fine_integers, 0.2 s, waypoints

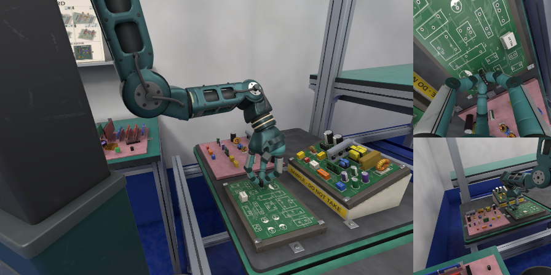R 277 -238 -10, -1 5 -100, 38 93 4, 5, tips 0 -8 152, 14 8 153, -7 4 152. Base. Camera -208 -304 334, 83 40 -40, 41 -91 -6
27662,-23835,-977,-5992,-30635,-747,462,0,-824,15153,1366,789,15309,-676,391,15196,0,0,0

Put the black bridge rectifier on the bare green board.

27662,-23839,-1184,-5995,-30636,-743,1876,0,-2035,15252,1774,993,15208,-1790,999,15193,116,0,15
